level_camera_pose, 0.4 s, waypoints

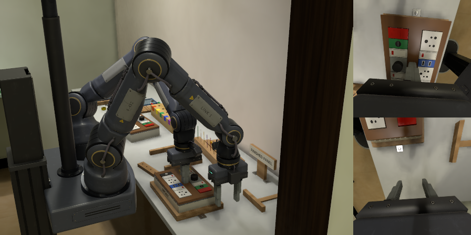R 138 706 1122, 0 100 0, 91 0 40, 54. L 12 743 1317, 0 100 0, -92 0 -40, 0. Base. Camera 1576, -1 36 93, 100 2 0
R534676531500600500591500540054 L503686579500600500408500460000 B500500500

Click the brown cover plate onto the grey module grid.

L503690580500600500408500460000
